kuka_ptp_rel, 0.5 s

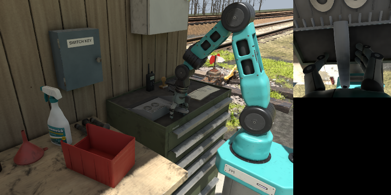R joints 81 14 133 -1 26 101, 82 -346 83, 4 -11 -99, -100 1 -4, 64, tips 0 -40 121, 19 38 123, 0 38 123, -19 38 123. Camera 870 215 585, -66 -64 -40, -70 72 0

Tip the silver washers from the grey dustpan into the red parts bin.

GRIP(26.9)
SET_thumb({thumb_x 0.0, thumb_y 18.1, thumb_z 0.1})
SET_index({index_x 0.0, index_y -21.5, index_z -2.8})
SET_middle({middle_x 0.0, middle_y -21.6, middle_z -2.8})
SET_ring({ring_x 0.0, ring_y -21.6, ring_z -2.8})
